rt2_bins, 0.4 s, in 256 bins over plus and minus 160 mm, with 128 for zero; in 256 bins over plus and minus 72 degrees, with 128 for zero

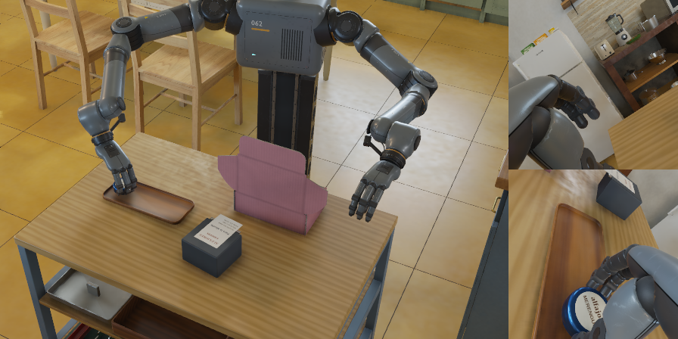R 615 -353 39, -1 0 -100, 61 80 -1, 52, tips 16 12 123, 27 80 124, 6 81 124, -15 75 121. L 740 352 194, 43 -21 -88, -85 22 -47, 58, tips 17 -10 124, 27 -84 125, 6 -84 125, -16 -84 121. Base. Camera 2045 381 1278, -78 -18 -60, -24 97 2

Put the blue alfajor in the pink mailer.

0 112 164 167 131 126 125 158 128 128 128 128 128 128 128 128 128 128 128 128 128 128 128 128 128 128 101 128 128 128 128 128 128 128 128 128 128 128 128 128 128 128
